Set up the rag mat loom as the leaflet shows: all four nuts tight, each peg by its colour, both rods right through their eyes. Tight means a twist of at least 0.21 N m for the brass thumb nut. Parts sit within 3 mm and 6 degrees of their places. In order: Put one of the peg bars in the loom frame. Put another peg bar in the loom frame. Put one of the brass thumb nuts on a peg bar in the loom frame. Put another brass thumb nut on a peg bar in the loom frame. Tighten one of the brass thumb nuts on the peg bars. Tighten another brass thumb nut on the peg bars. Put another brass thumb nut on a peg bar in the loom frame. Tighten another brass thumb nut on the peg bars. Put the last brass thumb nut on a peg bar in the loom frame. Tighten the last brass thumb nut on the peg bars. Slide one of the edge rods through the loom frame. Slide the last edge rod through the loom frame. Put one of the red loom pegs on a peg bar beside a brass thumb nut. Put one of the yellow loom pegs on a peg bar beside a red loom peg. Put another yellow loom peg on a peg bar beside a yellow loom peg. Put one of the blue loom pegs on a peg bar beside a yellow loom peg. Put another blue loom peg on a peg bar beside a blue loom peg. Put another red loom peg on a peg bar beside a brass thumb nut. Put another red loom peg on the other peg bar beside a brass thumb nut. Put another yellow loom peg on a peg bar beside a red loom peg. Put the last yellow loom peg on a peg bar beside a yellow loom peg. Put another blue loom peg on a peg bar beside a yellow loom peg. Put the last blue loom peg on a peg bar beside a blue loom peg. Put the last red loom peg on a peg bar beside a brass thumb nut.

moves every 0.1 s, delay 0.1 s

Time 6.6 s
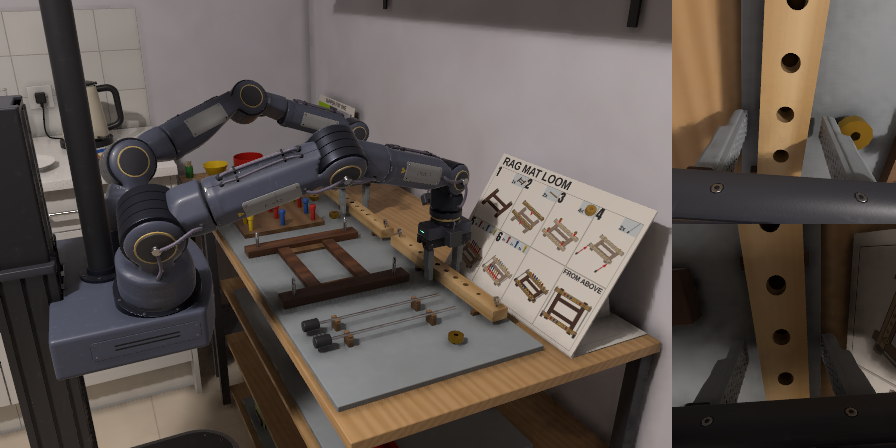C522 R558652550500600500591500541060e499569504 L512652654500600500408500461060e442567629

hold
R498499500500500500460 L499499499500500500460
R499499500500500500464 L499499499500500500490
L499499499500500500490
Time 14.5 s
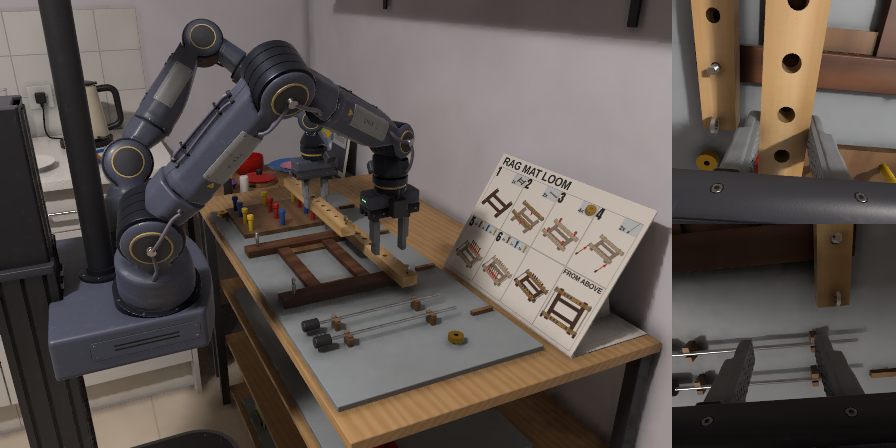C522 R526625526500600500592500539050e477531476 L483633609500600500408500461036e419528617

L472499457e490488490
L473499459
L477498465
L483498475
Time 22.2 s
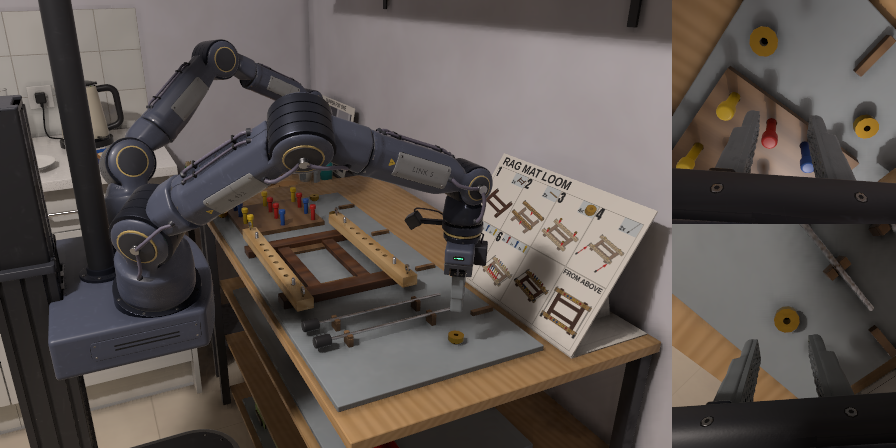C522 R554634488500600500527500596040e486547459 L481634678500600500589500455040e427545629

L504500532501484500500
L502500519501490500500
hold
L499499501
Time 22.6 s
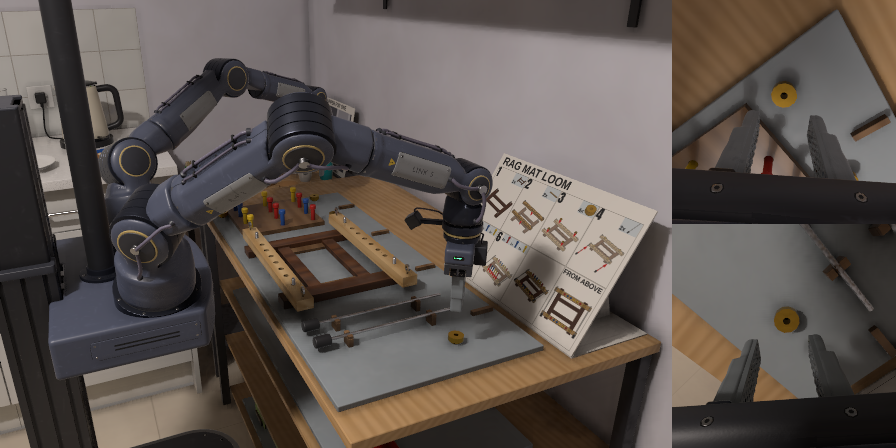C522 R554634488500600500527500596040e486547459 L482634687499600500596501471040e430553633

hold
hold
hold
R500508501 L500508500
R501518501 L499518499
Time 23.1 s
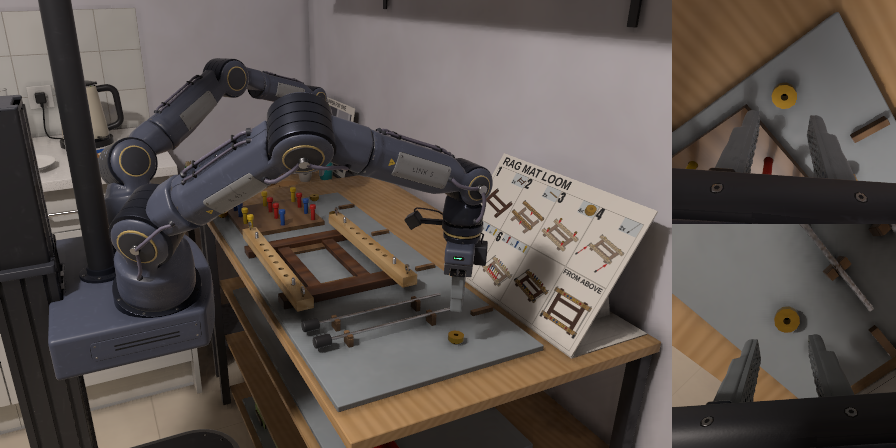C522 R554635488500600500527500596040e487547459 L482634687500600500595500470040e430553633

R501526501 L499527499
R501530500 L499531499
R500530501 L499530499
R499527500 L499527499
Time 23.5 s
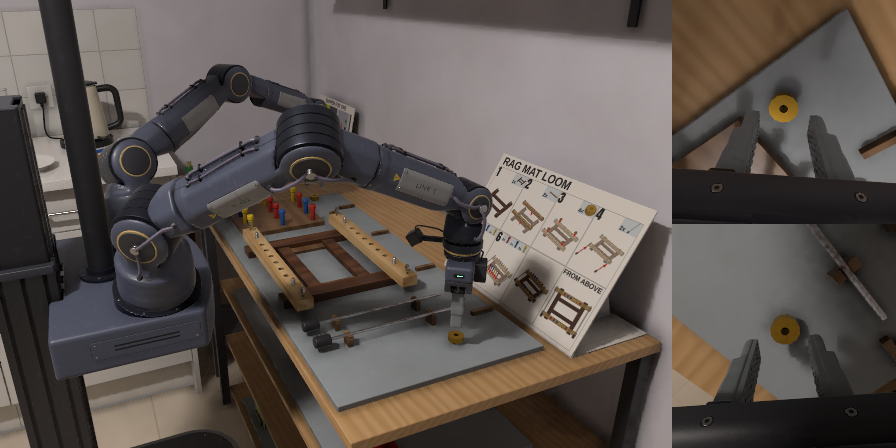C522 R555646489500600500527500596040e491554459 L482647687499600500595501470040e432558635

R499519500 L499519499500499499500
R499514499 L498514499
R499506500500500500500 L499506500500500500500
R499502500 L499502500
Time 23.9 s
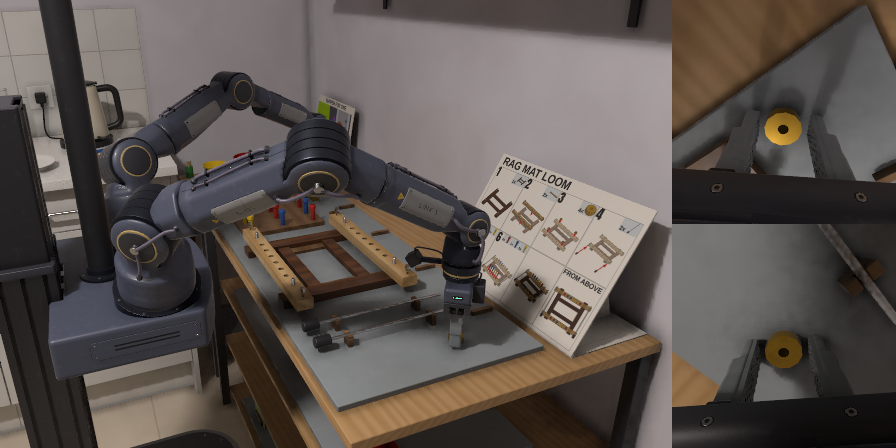C522 R555654489500600500527500596040e493557460 L482655687500600500596500471040e433562636

hold
R499499500500500500478 L499499500500500500478
L499499500
hold
hold
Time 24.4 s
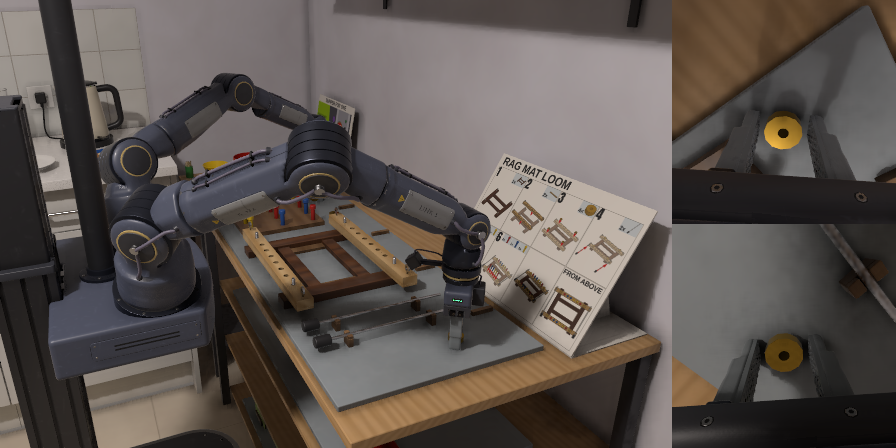C522 R555655489500600500527500596039e493557460 L482655687500600500596500471040e433562636

hold
hold
hold
hold
R499487499 L499487499
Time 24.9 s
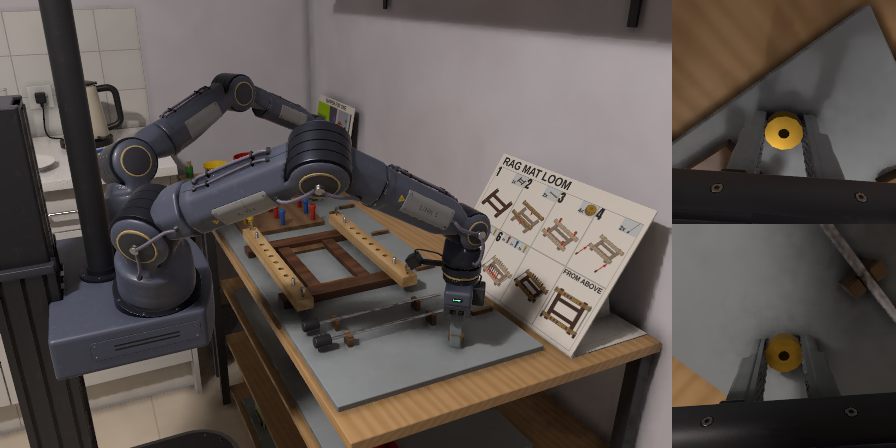C522 R555655489500600500527500596027e493557460 L482655687500600500596500471029e433562636

R499472500500499500500 L499474499500499500500
R495456501500496500500 L499458498500495499500
R489450504500491500500 L501453493500488500500
R471461513500483500500 L507461476500473500500
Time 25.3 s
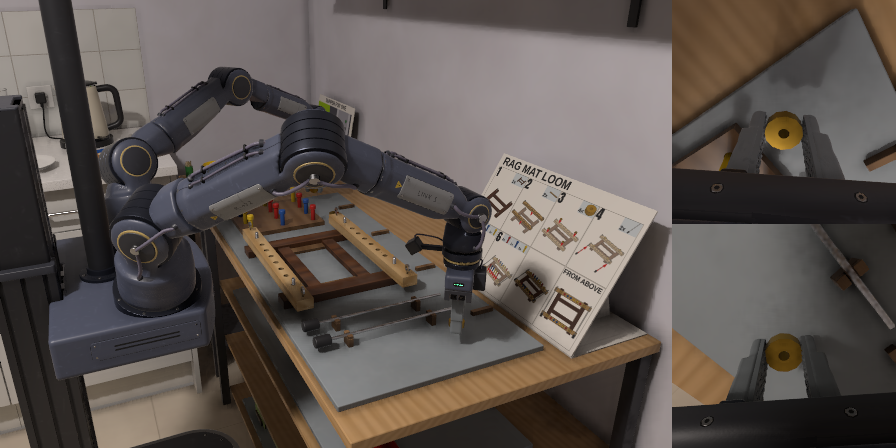C522 R554641489500600500523500597027e487548459 L482642686500600500597500476029e431553633

R453480522500477500500e478474493 L512477458500461500500
R443491526500474500500 L515487448500455500500
R441494526500473501500 L515493446500454500500
R441496527500473501500 L515496446499454500500
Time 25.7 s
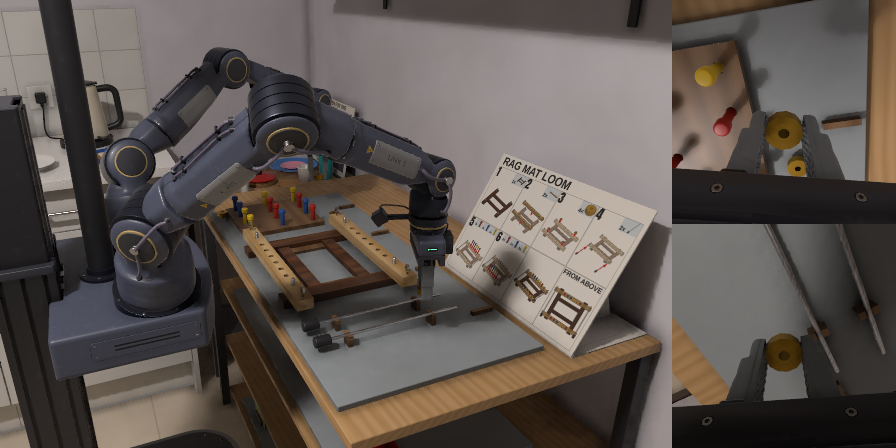C522 R534633499501600500488500599027e477536457 L488633668500600500594500533029e434542619

R441496527500473501500 L515496446499454500500
R441496527501473500500 L515496446500454500500
R439496528501472500500 L516496444500453500500
R440496527500473501500 L515496445500453500500
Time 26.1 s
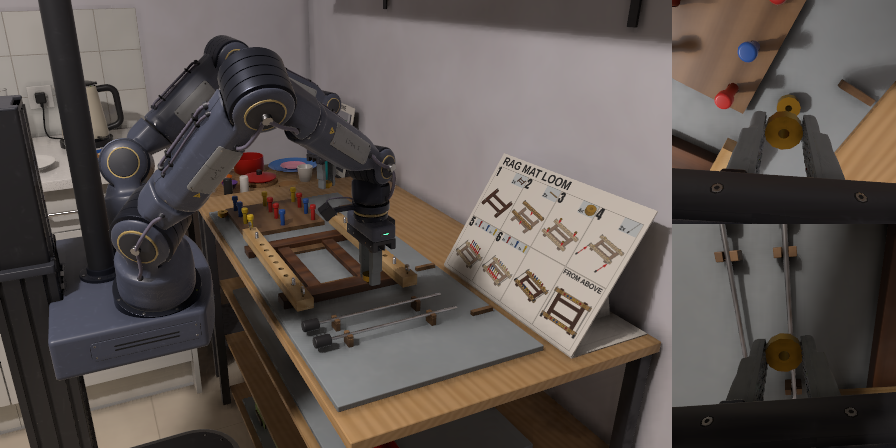C522 R509631510501600500450500587027e469529458 L494632645500600500553500585029e438536602

R440496528500473501500 L516496445500453500500
R446496526500475501500 L515496450500457500500
R449497524500477500500 L514497452499459500500
R462497518500483500500 L510497464500468500500e507504467
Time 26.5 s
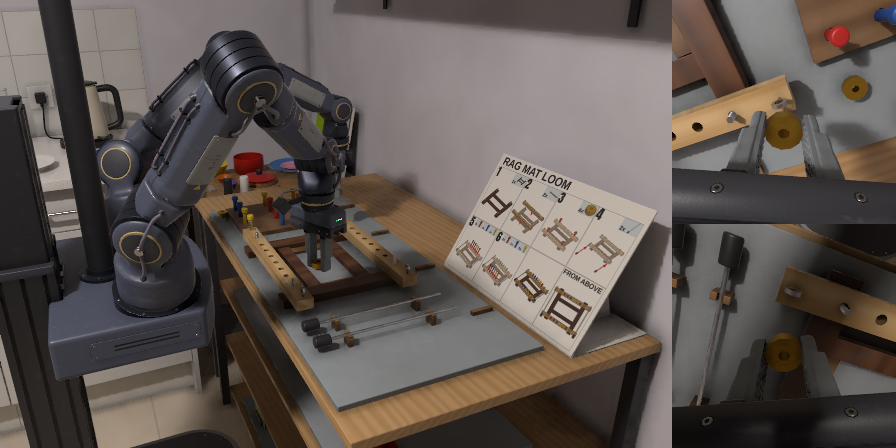C522 R485630522500600499421500561027e467525462 L501630622500600500489500599029e442535585

R474498512501489501500 L506498475500479500500e506505471
R487499506501494501500 L503498487500489499500e504504483
hold
R499499501
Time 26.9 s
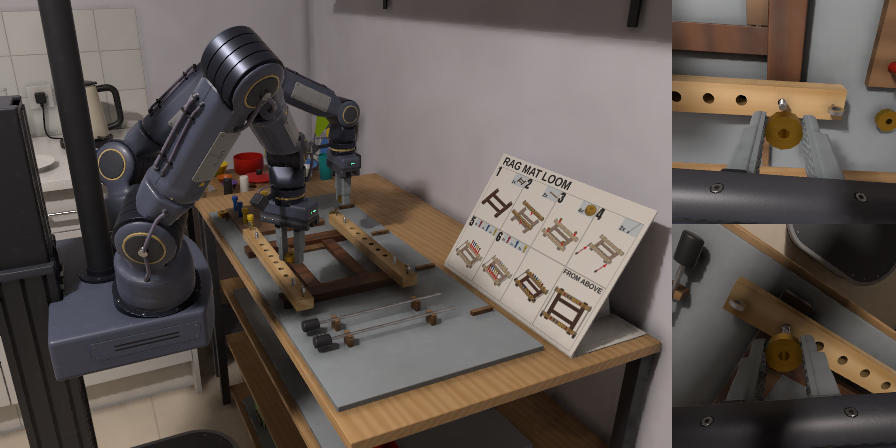C522 R476630526500600500412500548027e467525464 L504630613500600500462500592029e443536577

hold
R499499500
hold
R499503501 L499504500
R500511503 L500511500e509510495
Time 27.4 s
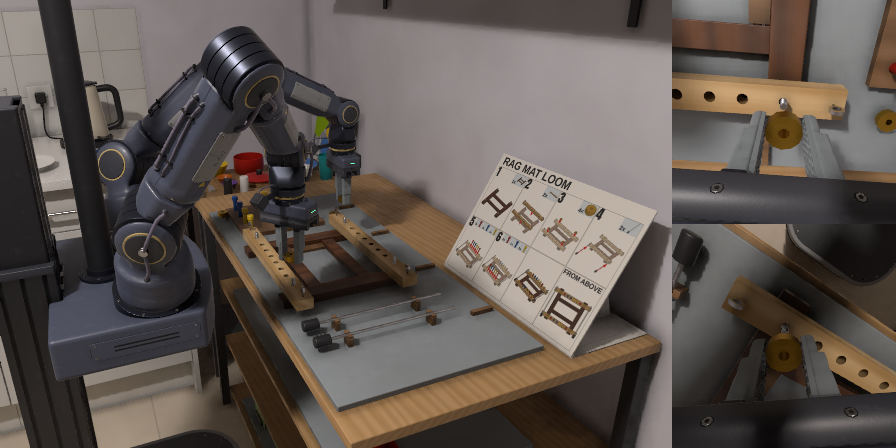C522 R476630527500600500413500549027e467525464 L504630613500600500462500593029e443536577

R501517503 L501517501e512514493
R501519502 L501518501500500500500
R499516502 L500516501
R498511501 L499511500
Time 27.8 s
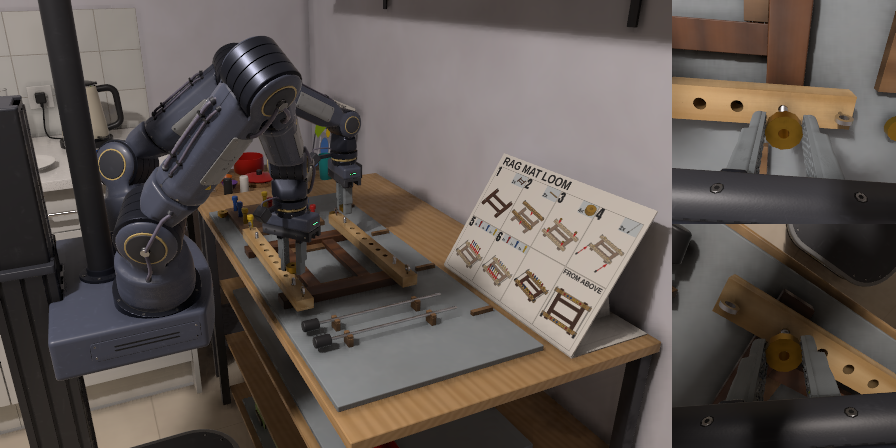C522 R476638528500600500413500549027e474529467 L505638613500600500462500593029e447541575

R499507500 L498507500
R499506500 L499507500
R499505500 L499505500
hold
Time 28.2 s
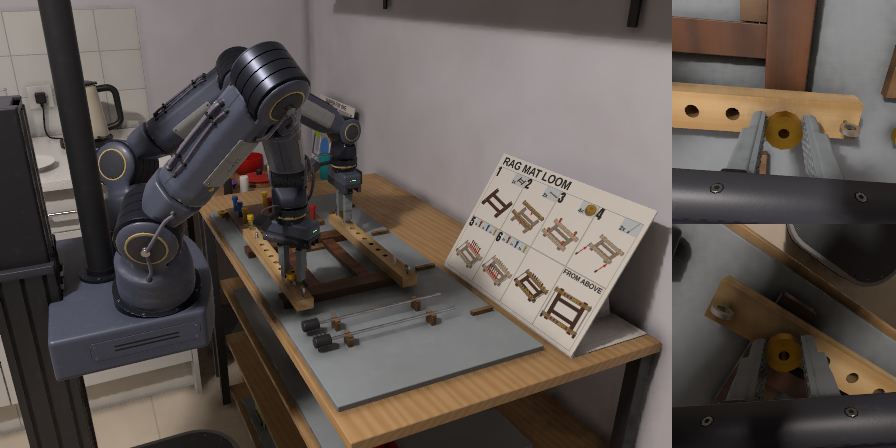C522 R476641528500600500413500549027e476531469 L504641613500600500462500593029e449542575

hold
hold
hold
R499502500 L499502500
R499504500500504500500 L499504500500504500500
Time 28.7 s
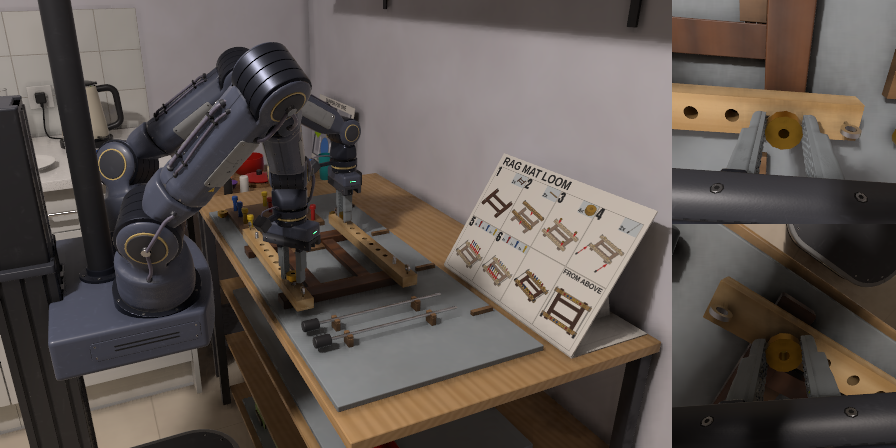C522 R476642528500600500413500549027e476531469 L504642613500600500462500593029e449543575

R499503500500523500500 L499503500500523500500
R499501500500544500500 L499501500500544500500
R499500500499554500500 L499500500500554500500
R499500500499557500500 L499500500500557500500
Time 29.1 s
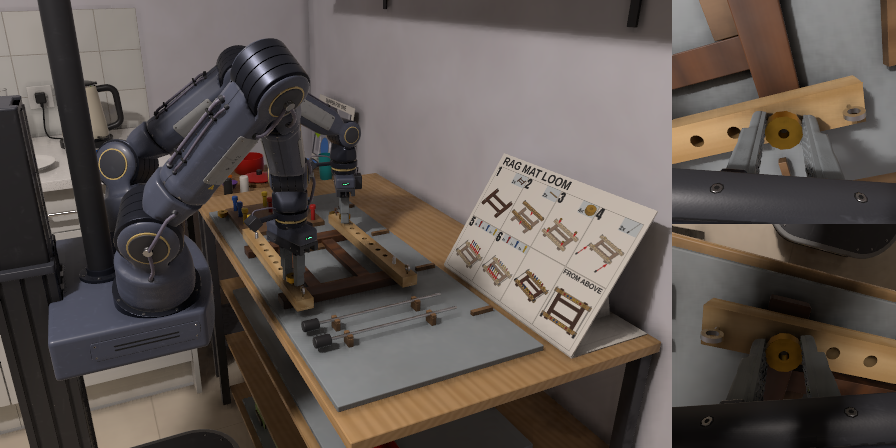C522 R476642528500600500450499587027e474529472 L504643614500600500515500599029e447541580

R499500500499557500500 L499500500500556500500
R499500500500556500500 L499500499500555500500
R499500500500555500500e495495509 L499500499500556500500
R499500500499555500500 L499500499500556500500
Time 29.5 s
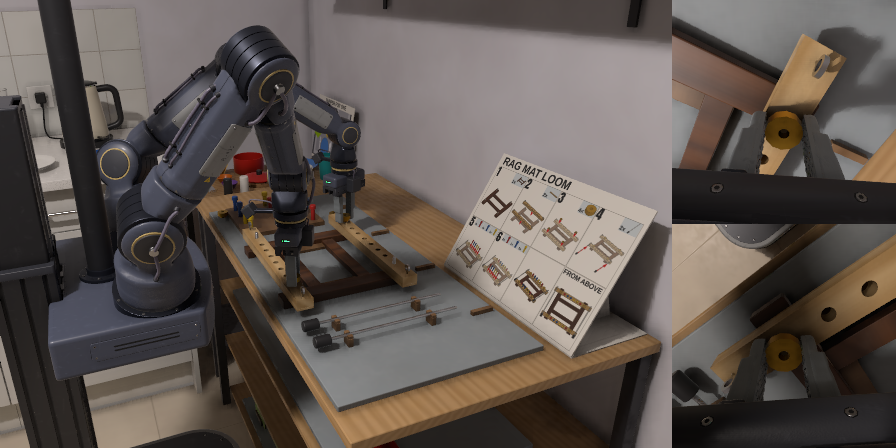C522 R476643528500600500531500595027e471525476 L505643614500600500583500556029e445539588

R499500500500557500500 L499500499500557500500
R499500500500556500500 L498500498500555500500
R499500500500556500500 L498500498500556500500
R499500500500556500500 L498500498499556500500
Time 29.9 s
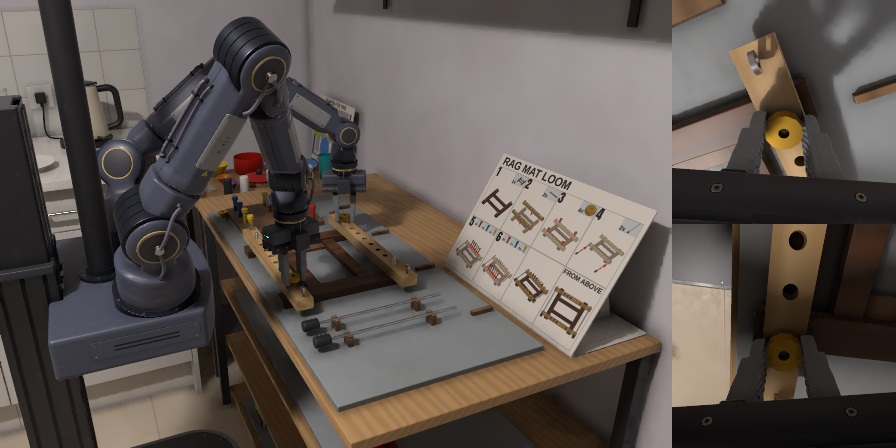C522 R476643528500600500592500540027e467522481 L505643614500600501597500474029e443538596

R499500500500555501500 L498501498499555500500
R499500500500557500500 L498501498500557501500
R499500500500557500500 L497501498500557501500
R499500500500556501500 L497501499500556501500
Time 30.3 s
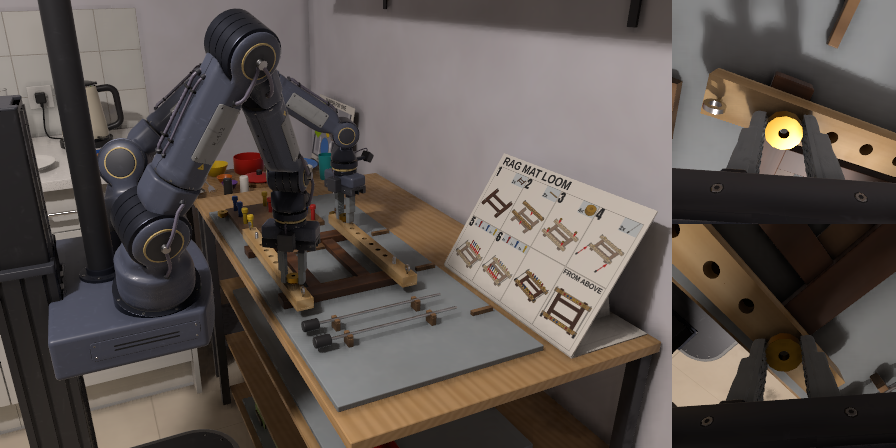C522 R476643528500600500591500459027e463519485 L505643614501600501546500411029e441539604

R499500500500556500500 L497501499500556501500
R499500500500556500500 L497501499500556501500
R499500500500557500500 L497501499500556501500
R499500500500557500500 L497501499500557501500
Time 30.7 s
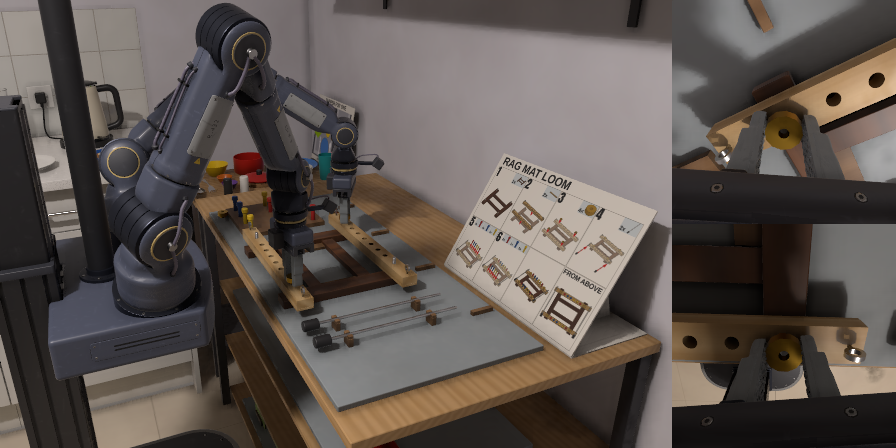C522 R476643528500600500530500405027e459517491 L505643613500600500465500406029e439541611

R499500500500556500500 L497501500500556500500
R499500500500555500500 L497501500500555500500
R499500500500556500500 L497501500501556500500
R499500500500555500500 L497501500501556500500
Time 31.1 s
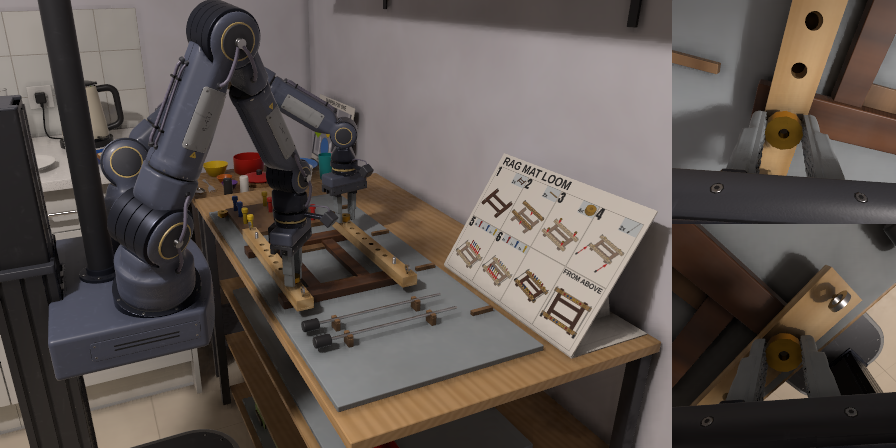C522 R476643528500600500449500414027e454515497 L505643613500600500407500464029e437544617

R499500500500555500500e491499513 L498501500501556500500
R499500500500556500500 L498501500500556500500
R499500500500556500500 L498501500500555500500
R499500500500555500500 L498501500500555500500
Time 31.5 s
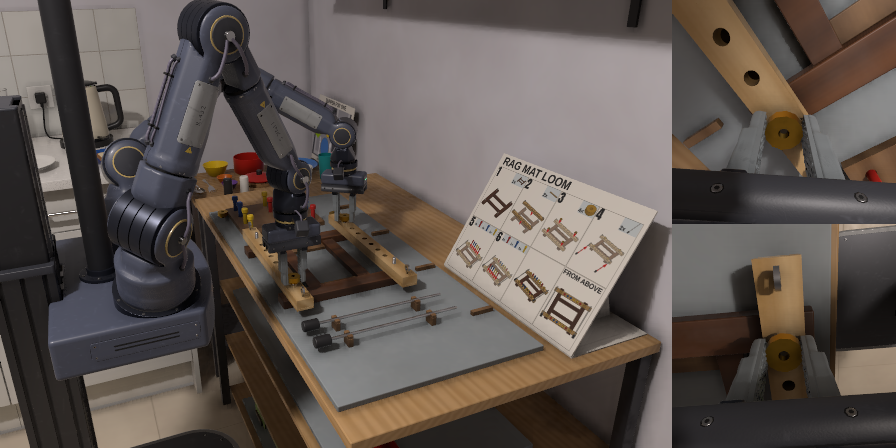C522 R476643528500600500402500481027e449515503 L505643613500600500411500545029e436547623

R499500500500555500500 L498501500500555500500
R499500500500555500500 L498501500500556500500
R499501500500556500500 L499501500500557500500
R499501500500552500500e479506531 L499501500500552500500
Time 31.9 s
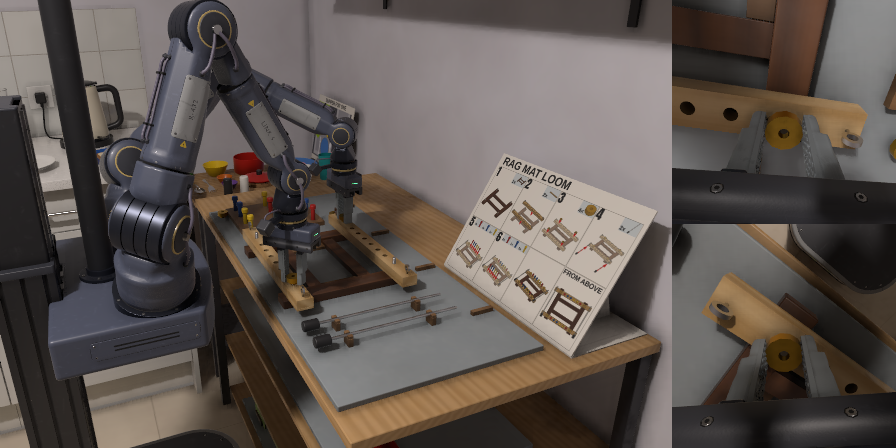C522 R476643528500600500420500560027e443515512 L504643614500600500474500597029e435551627

R499500500500535500500 L499501499500535500500
R499500500500517500515e489505518 L499501499500518500514
R499500500500506500509 L499501499500507500507
hold
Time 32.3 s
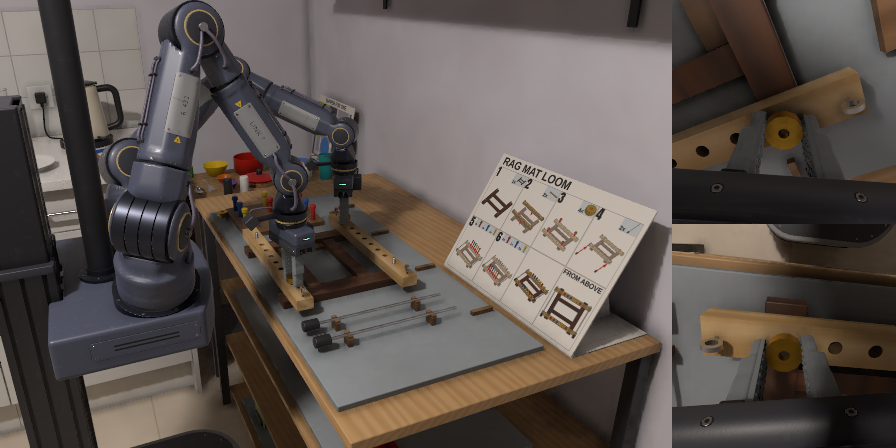C522 R476643528500600500445500584027e437517520 L504643614500600500509500600029e434553629

hold
hold
R499500499
R499500499500496500500 L499499499500496500500
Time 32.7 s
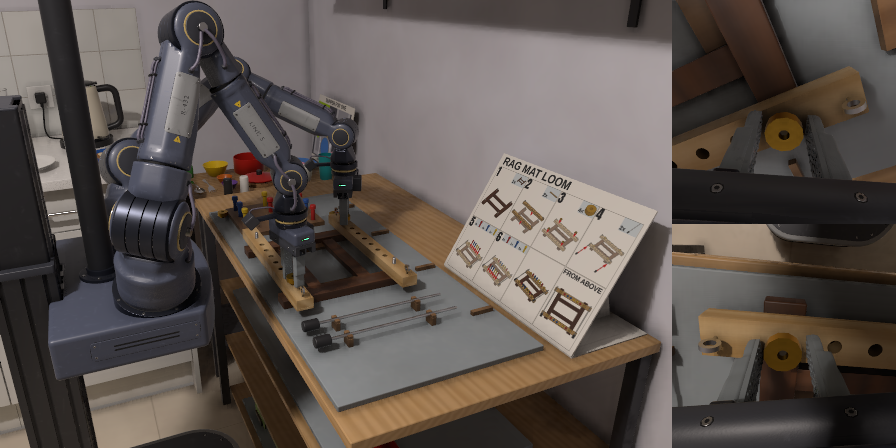C522 R476643528500600500445500583036e437517520 L504643614500600500509500600036e434553629

R499500499500477500500e503500498 L499499499500476500500
R499499499500456500500 L499499500500456500500
R499499499500446500500 L499499500500446500500
R500500499500445500500 L500499499501445500500
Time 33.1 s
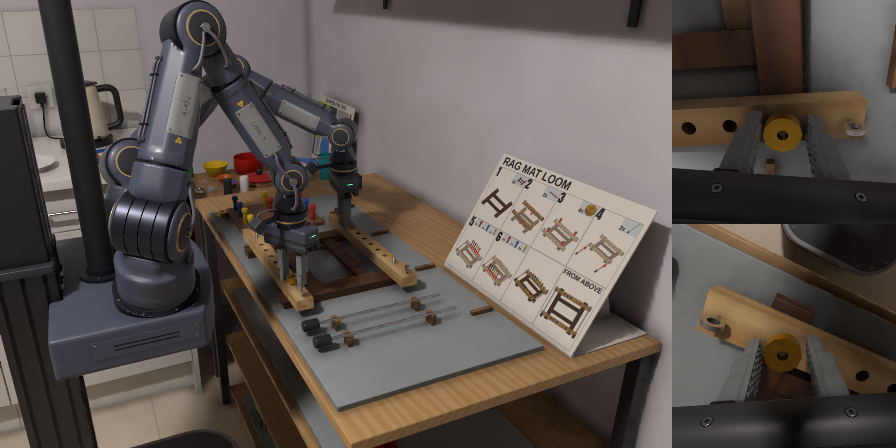C522 R476643528500600500410500543036e440516516 L504643614500600499456500590036e435550626

R500500499500444500500 L500499499501444500500
R499499499500444500500 L500498499500444500500
R499499499501445500500 L499498499500444500500
R499499499500444500500 L499499500500444500500
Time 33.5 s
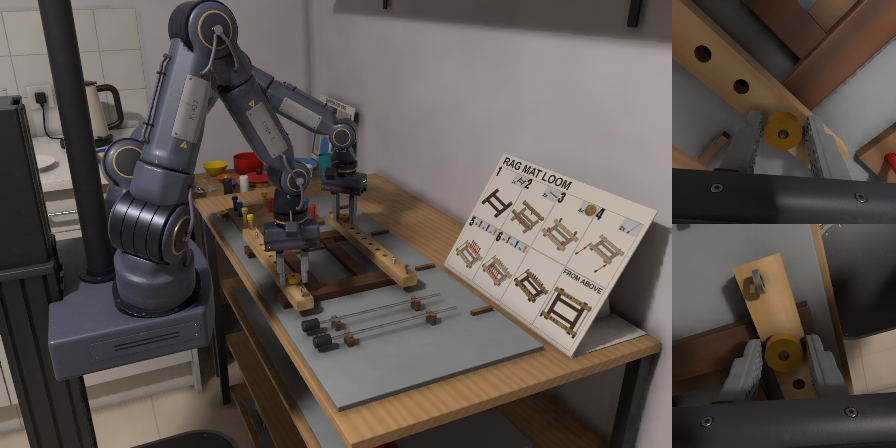C522 R476643528500600500408500461036e446515507 L504643614500600500404500527036e436546621

R499499499500444500500 L499499500500444500500
R499499500500444500500 L500499500500443500500
R500499500500444500500 L499499499500443500500
R500499500500445500500 L499499499500445500500
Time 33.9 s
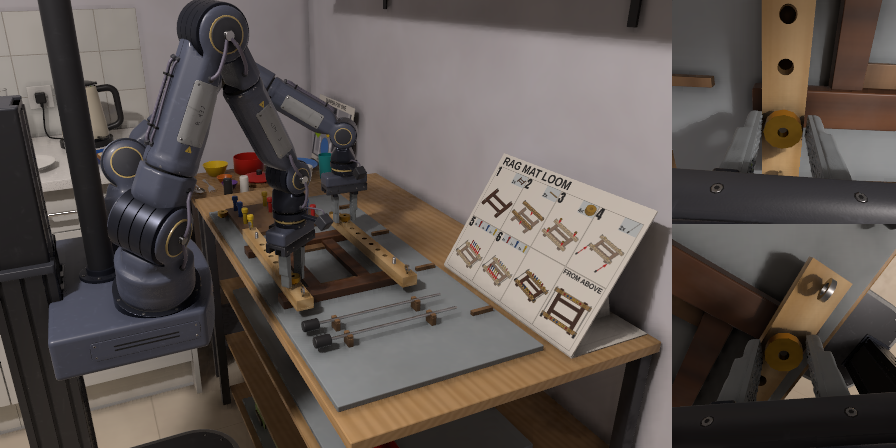C522 R476643528500600500467500406036e451515500 L504643614500600500415500447036e438543615

R499499500500444500500 L499499500500444500500
R499500499500444500500 L499499500500444500500
R499500499500445500500 L499499499500444500500
R499499499500445500500 L500499499500444500500
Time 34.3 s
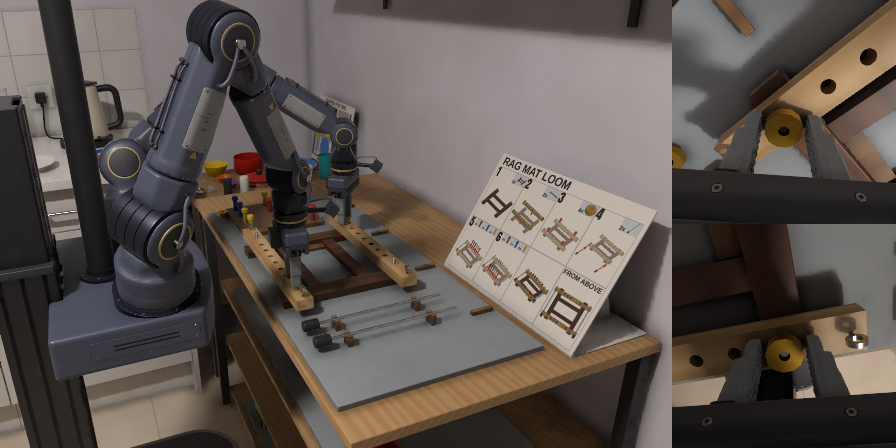C522 R476643528500600500548500412036e456516494 L504643614500600500483500401036e439540609

R499499500500444500500 L500499500500444500500
R499500500500445500500 L499499500500445500500
R499500500500444500500 L499499500500444500500
R499499499500443500500 L499499500500443500500
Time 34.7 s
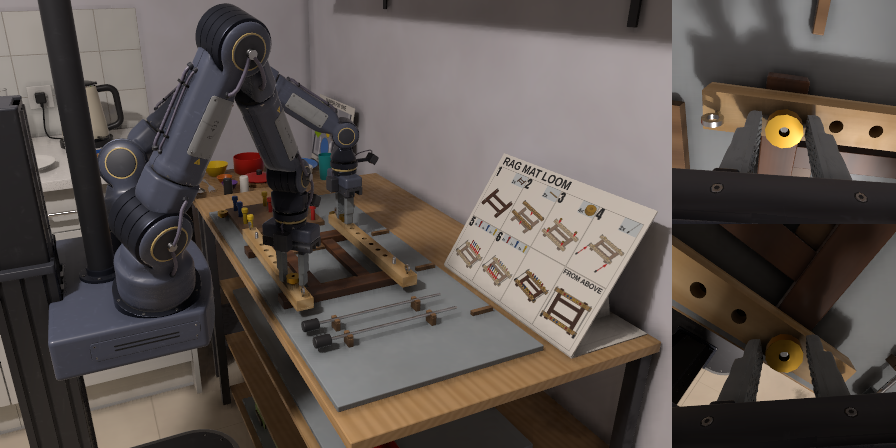C522 R476643528500600500597500477036e461518488 L505643614500600500562500421036e441539601

R499499499500444500500 L499499500500444500500
R499499500500445500500 L499499499500445500500
R499499500500445500500 L499499499500445499500
R499499500500443500500 L499499500500443499500
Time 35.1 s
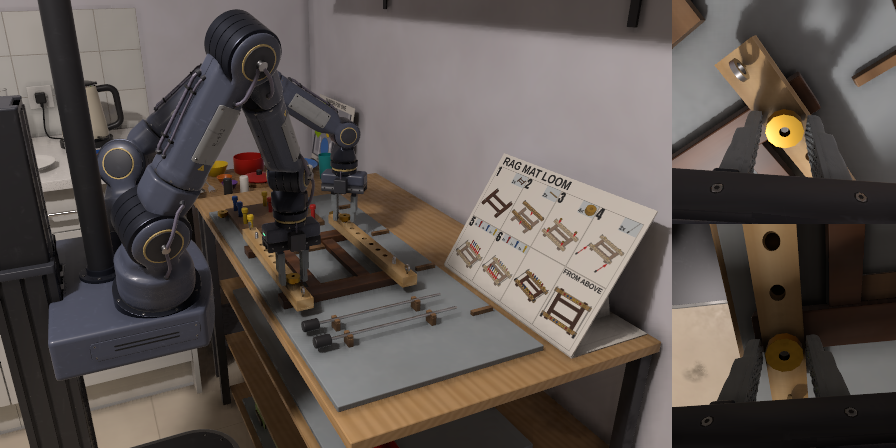C522 R476643528500600500582500557036e465521483 L505643613500600500600500494036e443539594

R499500500500445500500 L499500500500445500500
R499500500500444500500 L499500500500444500500
R499500499500445500500 L499499500500445500500
R499499499500444500500 L499499500500444500500
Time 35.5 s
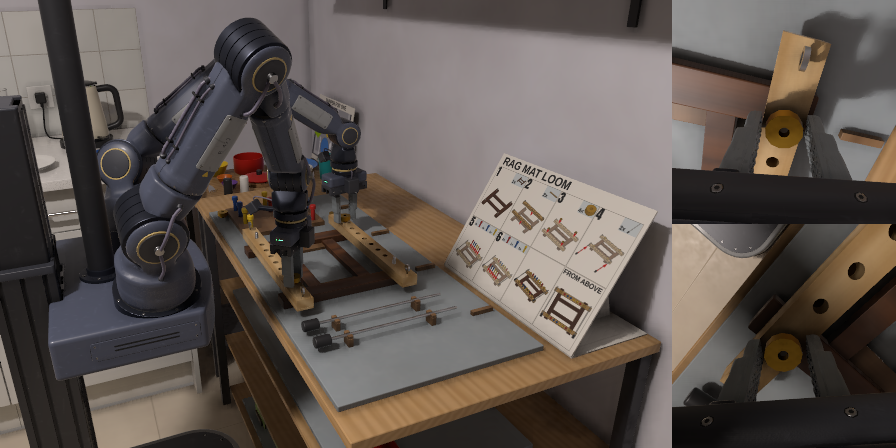C522 R476643528500600500514500599036e469524478 L504643614500600500572500569036e446540586

R499499500501443500500 L500499500500443500500
R499499500501444500500 L499499500500444499500
R499500500500445500500e512512488 L499499500500445499500
R499500500500448500482 L499499500500448500482
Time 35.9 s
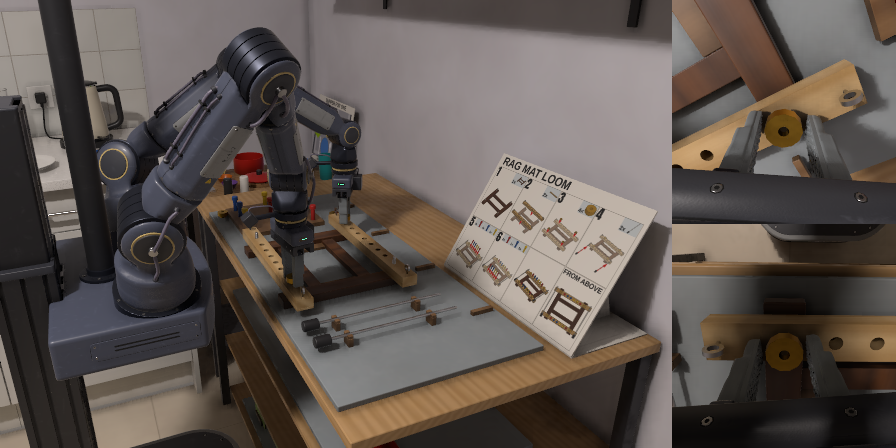C522 R476642528500600500435500576036e473528473 L505643614500600500497500600036e448542578

R500499500500463500500 L499499500500464500500
R499499500500482500500 L499499500500483500500
L499500500500494500500
L499500500
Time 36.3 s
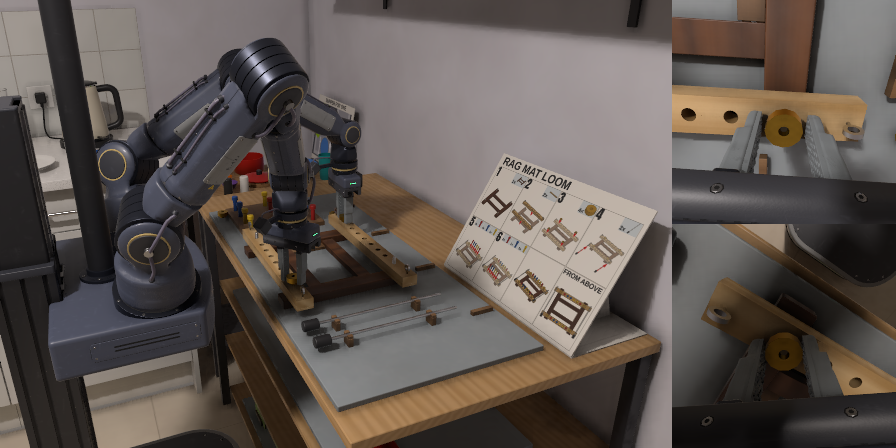C522 R476642528500600500413500549029e475529471 L505643614500600500462500593029e449543575

L499499500500500500500
hold
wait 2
R499500500500523500500 L499500500500523500500
R499500500500546500500 L499500500500546500500
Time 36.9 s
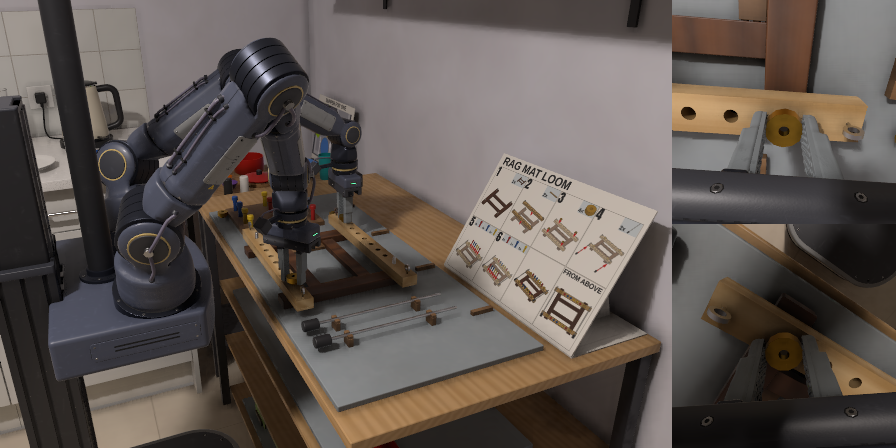C522 R476642528499600500420500559029e474529472 L505643614500600500474500597027e449543576

R499500500500556500500 L499500500500556500500
R499500500500556500500 L499500500500555500500
R499500500500556500500 L499500500500556500500
R499500500500556500500 L499500500500557500500
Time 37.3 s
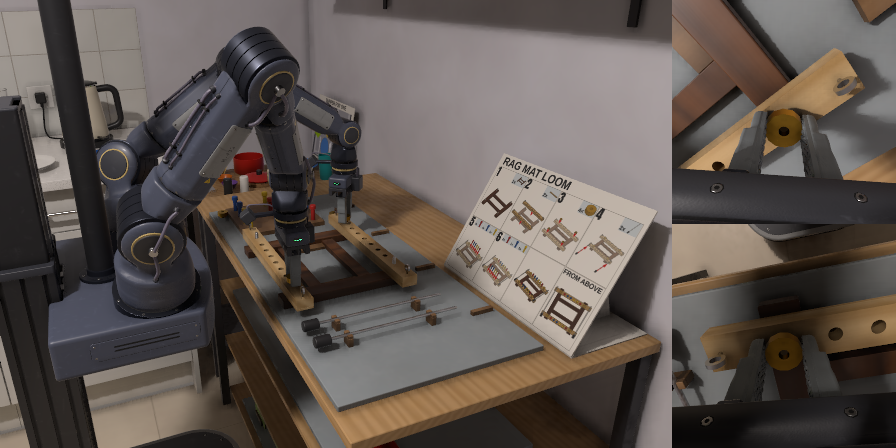C522 R476642528500600500490500600029e471525476 L505643614500600500554500584027e446540584

R499500500500556500500 L499500500500556500500
R499500500500555500500 L499500500500555500500
R499500500500556500500 L499500500500556500500
R499500500500557500500 L499500500500557500500
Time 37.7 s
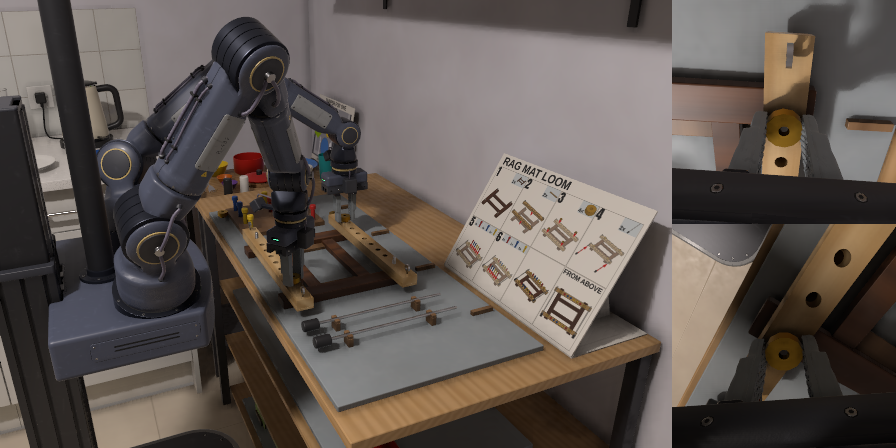C522 R476642528500600500567500574029e467522480 L505643614500600500599500516027e444539592

R499500500500557500500 L499500500500557500500
R499500500500556500500 L499500500500556500500
R499500500500556500500 L499500500500556500500
R499500500500556500500 L499500500500555500500
